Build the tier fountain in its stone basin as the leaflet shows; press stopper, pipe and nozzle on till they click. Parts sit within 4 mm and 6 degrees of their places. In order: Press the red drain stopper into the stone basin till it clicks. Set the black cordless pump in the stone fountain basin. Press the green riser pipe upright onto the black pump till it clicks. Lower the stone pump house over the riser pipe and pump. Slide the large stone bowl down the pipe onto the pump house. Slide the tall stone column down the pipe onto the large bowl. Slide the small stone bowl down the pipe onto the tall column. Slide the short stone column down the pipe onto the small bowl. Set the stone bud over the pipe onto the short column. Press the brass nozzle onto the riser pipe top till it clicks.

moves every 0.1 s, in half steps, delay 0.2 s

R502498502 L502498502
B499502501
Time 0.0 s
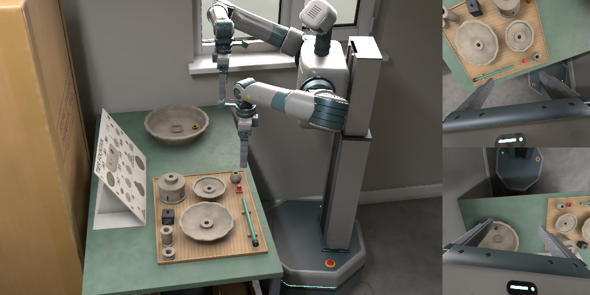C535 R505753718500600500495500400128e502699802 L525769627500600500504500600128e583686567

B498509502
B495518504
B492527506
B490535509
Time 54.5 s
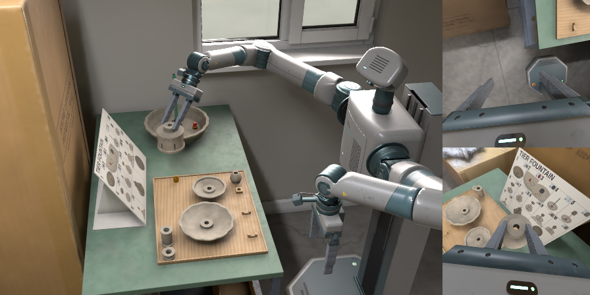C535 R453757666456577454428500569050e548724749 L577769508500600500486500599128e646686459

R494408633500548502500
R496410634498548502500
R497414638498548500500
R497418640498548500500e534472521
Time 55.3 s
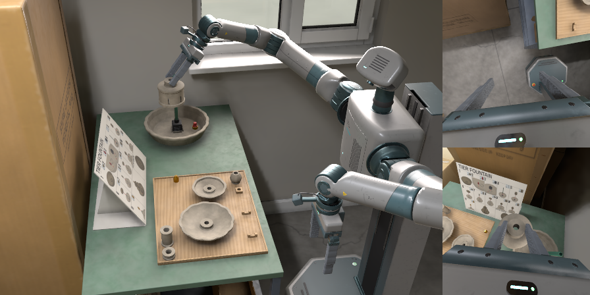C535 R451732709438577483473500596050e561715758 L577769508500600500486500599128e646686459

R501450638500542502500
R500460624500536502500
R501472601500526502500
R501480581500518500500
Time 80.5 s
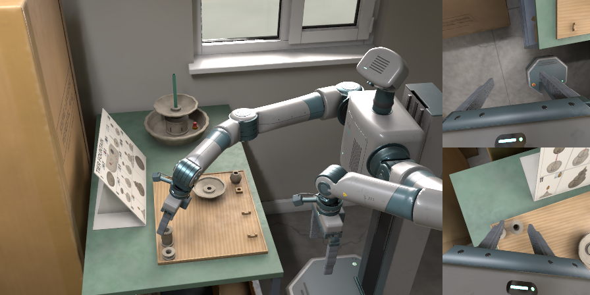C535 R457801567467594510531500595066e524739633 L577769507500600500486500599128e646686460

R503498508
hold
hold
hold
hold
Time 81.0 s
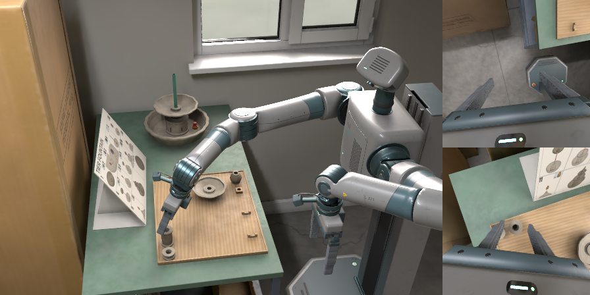C535 R457801568467594510531500595066e524739634 L577769507500600500486500599128e646686460

R504514501
R504532501
R505546503
R505548503
R505538503
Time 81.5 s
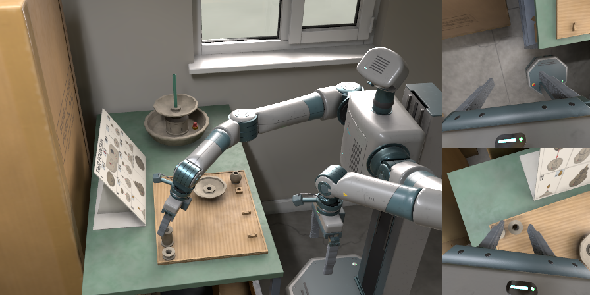C535 R457805568467594510530500595066e524741634 L577769507500600500486500599128e646686460

R505524503
R503512504
hold
hold
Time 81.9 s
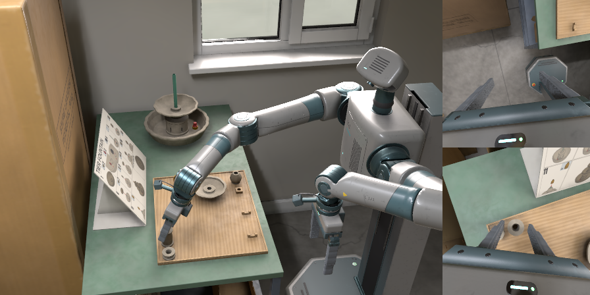C535 R457810568467594510531500595066e524744634 L577769507500600500486500599128e646686460

R502498502500500500460
R502498502500500500460
R502498502500500500460
R503498504500500500490
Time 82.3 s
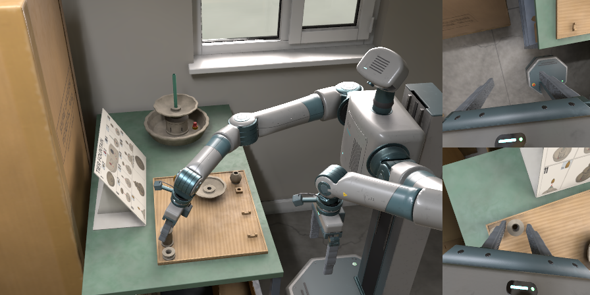C535 R457810568467594510530500595040e525745634 L577769507500600500486500599128e646686460

R503498504500500500490
R503498504500500500490
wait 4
R503480506
R502458512
R501428532
R501410557
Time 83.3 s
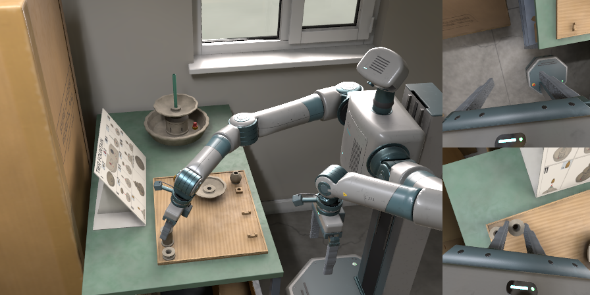C535 R457810568468594511531500595040e524744634 L577769507500600500486500599128e646686460

R500400585500502500500
R499402606
R498404620500504500500
R497410628500506500500
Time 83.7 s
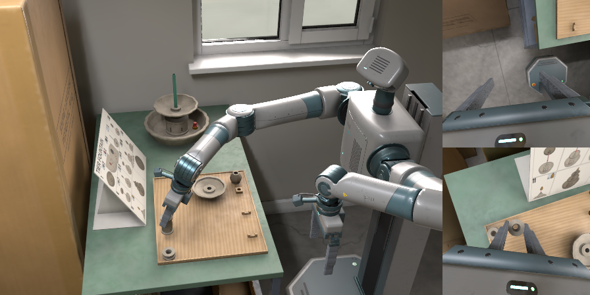C535 R457797577467594510531500595040e520736647 L577769507500600500486500599128e646686460

R498414632500508500500
R498418634500508498500
R498422636500508498500
R499424638500506498500
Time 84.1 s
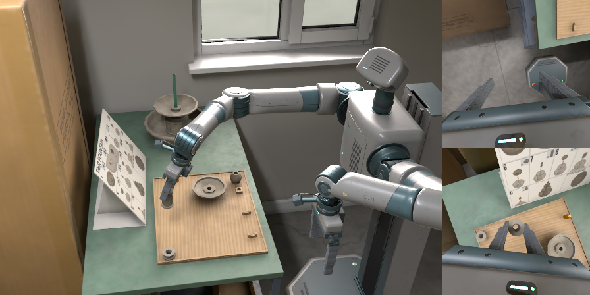C535 R456783596467594511533501594040e517730666 L577769507500600500486500599128e646686459

R499426640500506500500
R499428640502506500500
R497430640502508500500
R497432640
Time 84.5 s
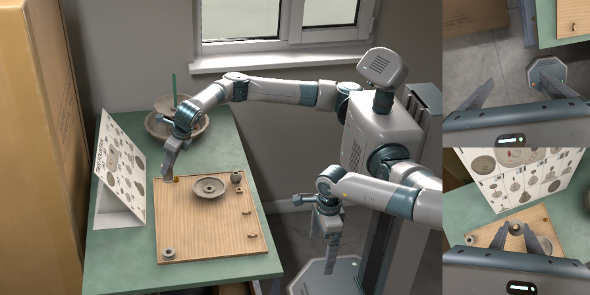C535 R455772617468594512537501593040e518724685 L577769507500600500486500599128e646686459

R497434640500508498500e526454597
R497436642500508500500e533450600
R500438644500508500500
R500438644500508500500
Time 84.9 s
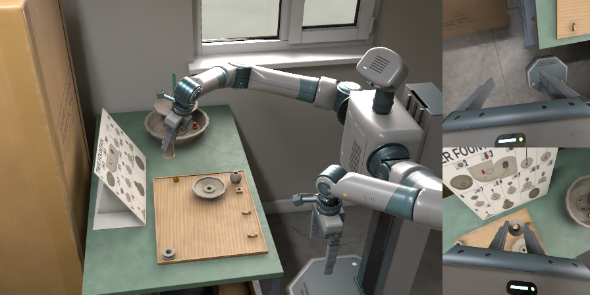C535 R454762639468594514540500592040e522718701 L577769507500600500486500599128e646686459

R498442644
R498442644500506500500
R498446644500506500500
R498446646500508500500
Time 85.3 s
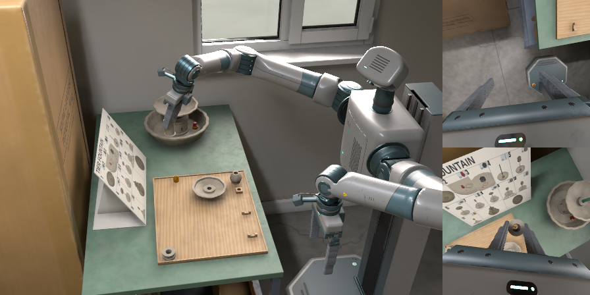C535 R454752661469594515544500590040e528713716 L577769507500600500486500599128e646686459

R498450646500508500500
R498450648500508500500
R498454648502508500500
R498456648
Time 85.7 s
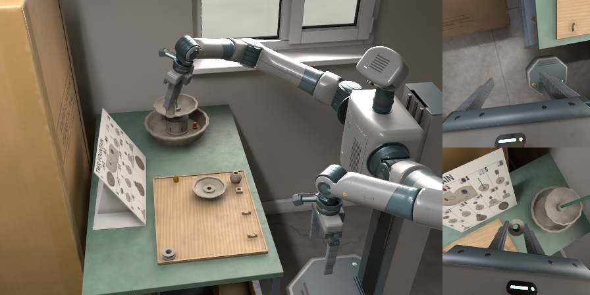C535 R453744683470594515547501588040e534711727 L577769508500600500486500599128e646686459

R496458649500506502500
R498462648500506502500
R497466651500508502500
R498470648
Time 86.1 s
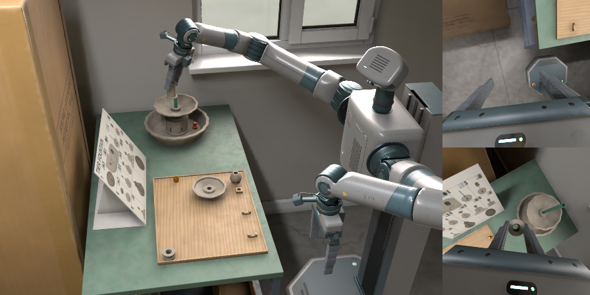C535 R452738707471594517550500587040e540710735 L577769508500600500486500599128e646686459

R499478638502506500500
R498484622
R498490600502504502500
R499494579
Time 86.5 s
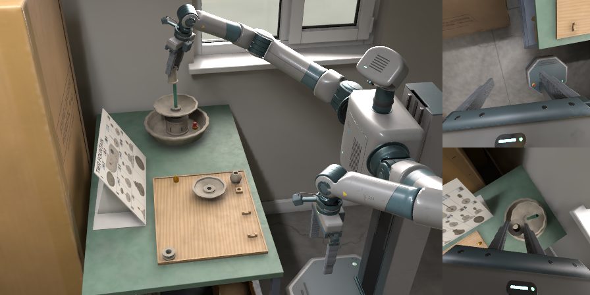C535 R451734729471594517553500585040e544709740 L577769508500600500486500599128e646686459

R502496559
R503498544
R503498532
R502498522
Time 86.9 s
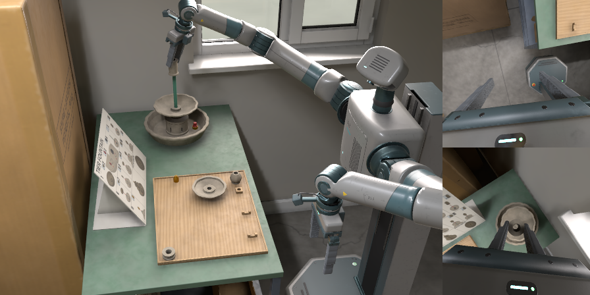C535 R451733742471594518554500584040e546708742 L577769508500600500486500599128e646686459

R501498516
R502498512
hold
hold
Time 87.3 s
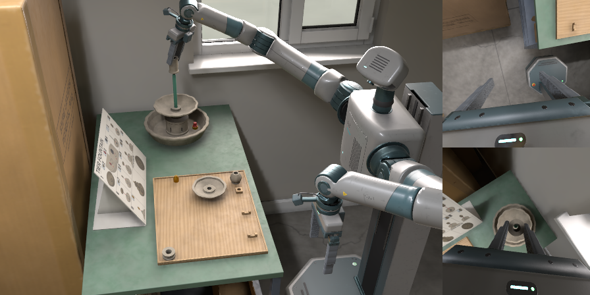C535 R450733746471594519554500584040e546708742 L577769508500600500486500599128e646686459

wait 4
R502496498
R503496495
hold
hold
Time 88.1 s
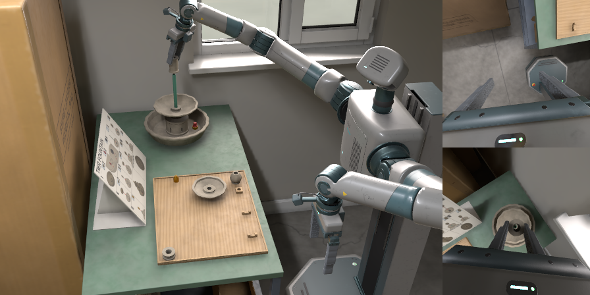C535 R450734746471594519554500584040e546708742 L577769508500600500486500599128e646686459

hold
R502498500
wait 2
R502508500
R502522500
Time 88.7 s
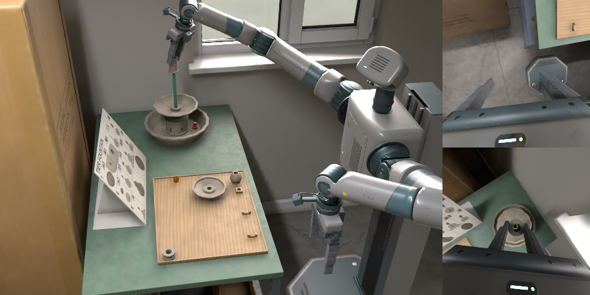C535 R450734746471594519554500584040e546709742 L577769508500600500486500599128e646686459

R502536500500500498500
R502544502
R502556500e506524513
R502572500
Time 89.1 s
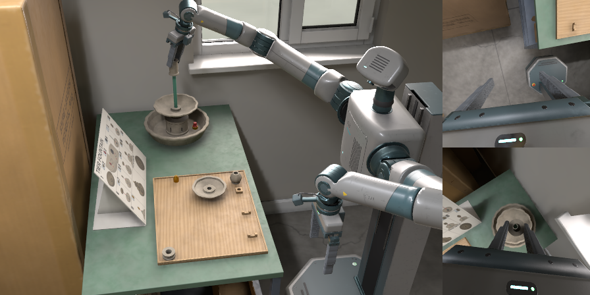C535 R450738746471594519554500584040e546711743 L577769508500600500486500599128e646686459

R504592499
R504606499
R504618499
R502622502
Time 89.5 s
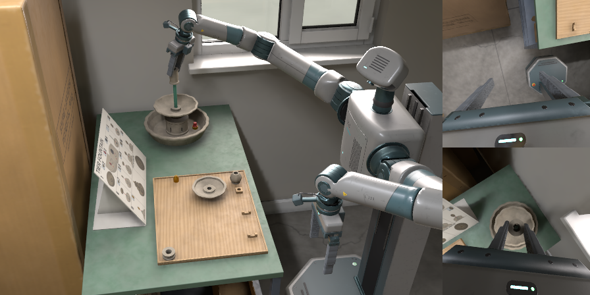C535 R450751746472594519554499584040e548717747 L577769508500600500486500599128e646686459

R502616500
R504602499
R504580497
R504558499498500502526
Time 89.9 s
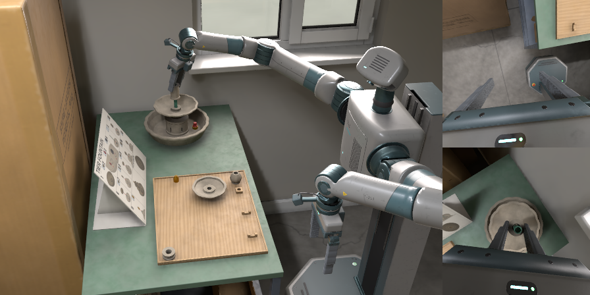C535 R450770746472594519554499584040e550726751 L577769508500600500486500599128e646686459

R504532499
R502516500
R502504500500500500500
hold
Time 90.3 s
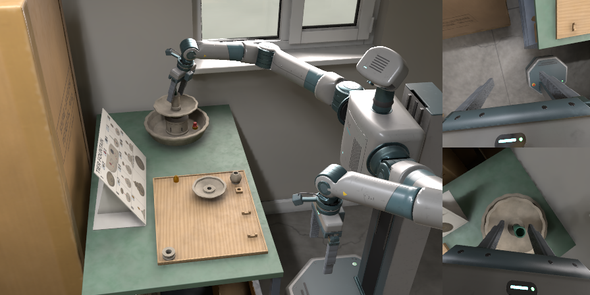C535 R450778746471594518554500584066e552729753 L577769508500600500486500599128e646686459

hold
hold
R509480494
R516462487
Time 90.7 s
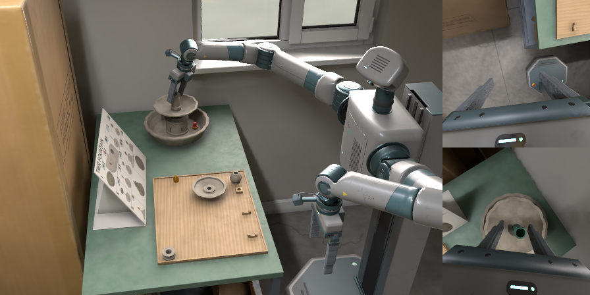C535 R450778746471594518554500584066e552730753 L577769508500600500486500599128e646686459

R533446468498500500500
R550442445494498501500
R565462414482494503500
R575486390472488503500e549502539
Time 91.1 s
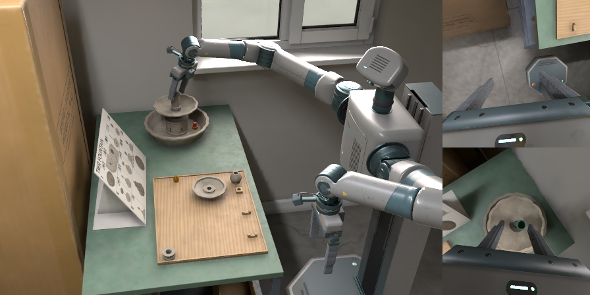C535 R454772742471594517554501584066e553728754 L577769508500600500486500599128e646686459

R581514375462484504500
R582532369456482503460
R579546367450480504460
R577552368450480504462
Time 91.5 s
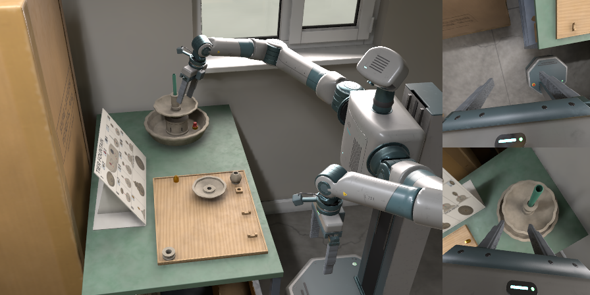C535 R465772725468595500548516586058e562729761 L577769508500600500486500599128e646686459

R575556368448480505500
R576560370450480504500
R574562370448480507500
R572566372448480507500
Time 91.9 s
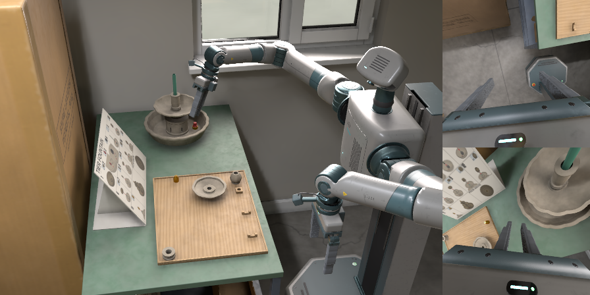C535 R477781704467590473538540584026e571735767 L577769508500600500486500599128e646686459

R570568375448480507500
R569568377450480506500e533528515
R567570377450480506500
R564570382450482506500
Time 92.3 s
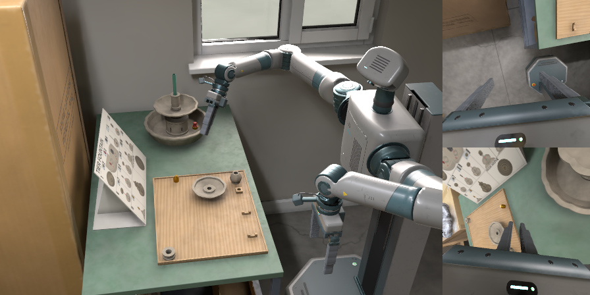C535 R487792685468578447527561574020e578740770 L577769508500600500486500599128e646686459

R555568394454484506500
R545564407462486504500
R532554426472490503500
R523546441480494503500
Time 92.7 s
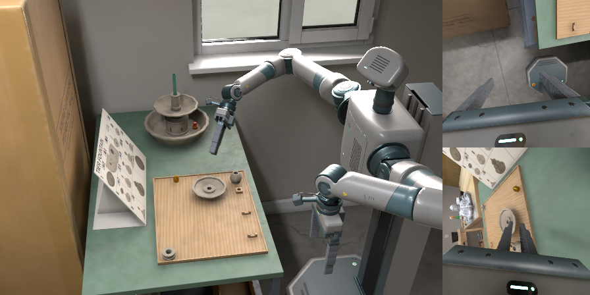C535 R496802667472562427519578559020e580746771 L577769508500600500486500599128e646686459

R514534459488496502500
R509526468
R504518477496498501500
R501514484
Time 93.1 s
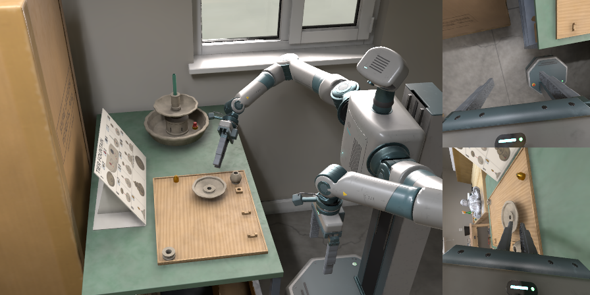C535 R499809659474555421517583553020e577751769 L577769508500600500486500599128e646686459

R500510488
R499506492
hold
R502500498
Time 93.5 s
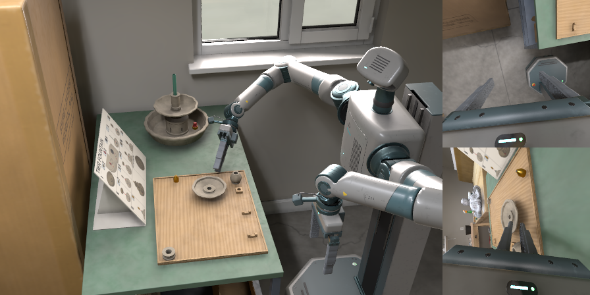C535 R499811657474554420516584552020e576752768 L577769508500600500486500599128e646686459

hold
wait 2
R498506490
R494514479
R491520469
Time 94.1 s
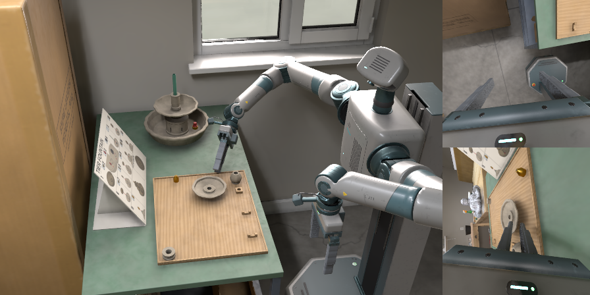C535 R499811657474554420516584552020e575753768 L577769508500600500486500599128e646686459

R490522465
R490520467
R491516473
R495512481
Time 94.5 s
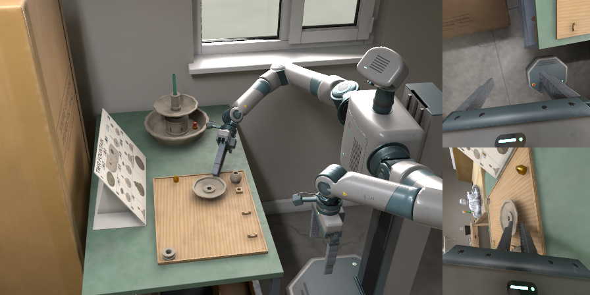C535 R497815652475554420516584552020e571755765 L577769508500600500486500599128e646686459

hold
R499502494
hold
hold
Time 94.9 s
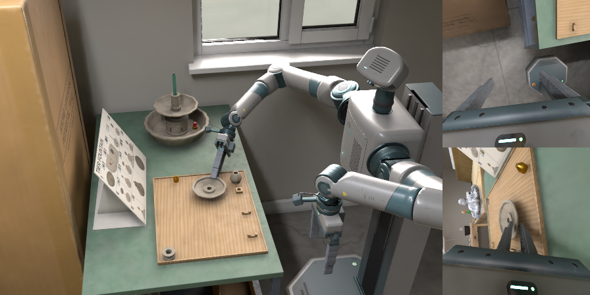C535 R496817649475554420516584552020e569757763 L577769508500600500486500599128e646686459

R502498500500500500480
hold
hold
R502498500
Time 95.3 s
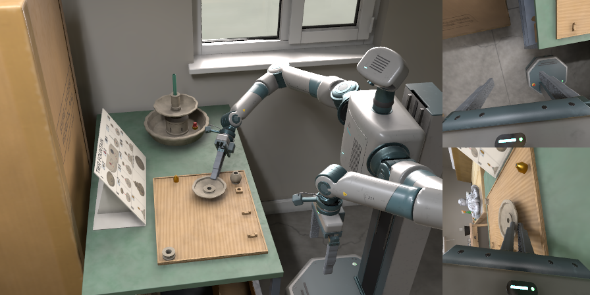C535 R496817649475554420516584552010e569757763 L577769508500600500486500599128e646686459

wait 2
R502482500
R501464504
R498436512500502500500
R494414525498504502500
R487398545498512500500
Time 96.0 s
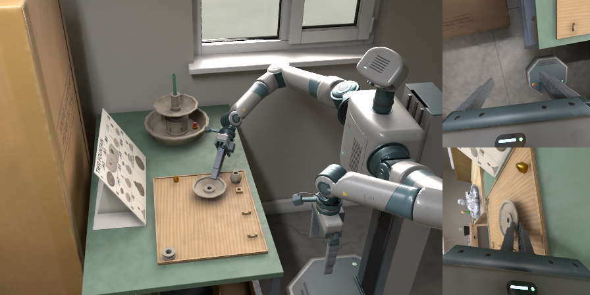C535 R496815649475555420517583553010e569755764 L577769508500600500486500599128e646686459

R480388564498520500500
R473382580498530500500
R468382590498536502500
R467386597496538503500
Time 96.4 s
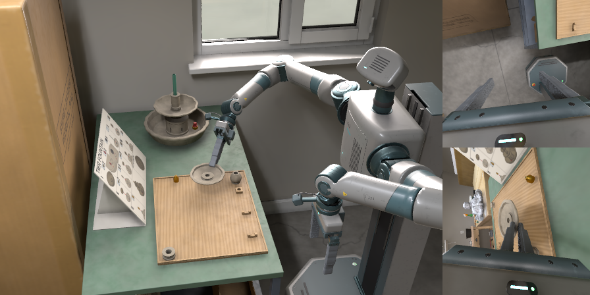C535 R494800656469555423520583551010e575747768 L577769508500600500486500599128e646686459

R464390601496540503500
R465394605498540500500
R463396609498540500500
R462398614498540500500
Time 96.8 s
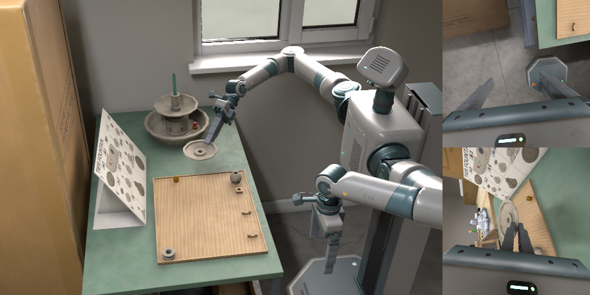C535 R488782672454555430530584546010e586740774 L577769508500600500486500599128e646686459

R462402616498540502500
R463404618498540502500
R463408620498540502500
R462410624498540502500
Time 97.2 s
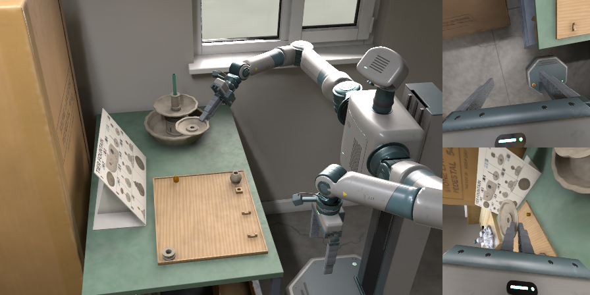C535 R482767689440555442540584538010e593736776 L577769508500600500486500599128e646686459

R462412626498540502500
R462418628500540502500
R461422630500542502500
R461430630500540502500
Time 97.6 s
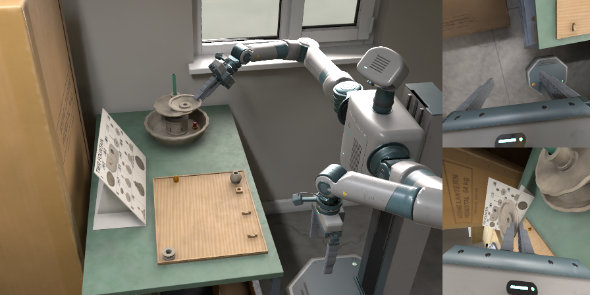C535 R476755706430555454546584530010e597734777 L577769508500600500486500599128e646686459

R462438628498538502500
R467450617498532502500
R472462602501526504500
R477474583500520502500
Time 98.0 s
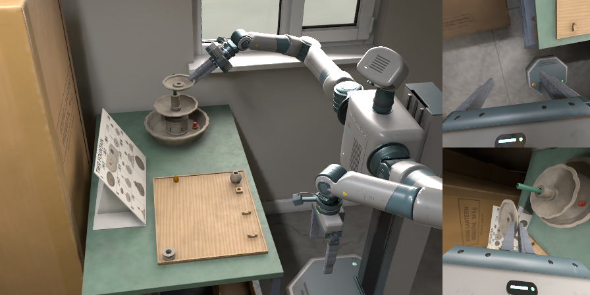C535 R469744729421555472552583518010e597733777 L577769508500600500486500599128e646686459

R483484568
R488490551500508502500
R492494538
R494496527
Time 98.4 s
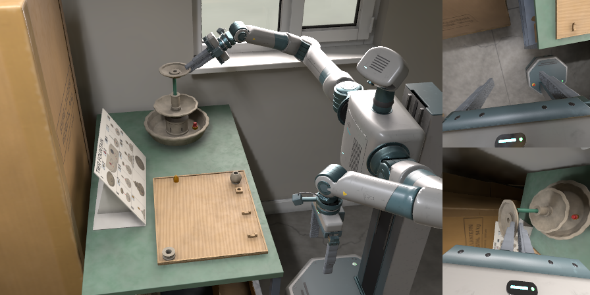C535 R465740743419555481554583512010e597733777 L577769508500600500486500599128e646686459

R497496519
R498496514
R499496508
hold
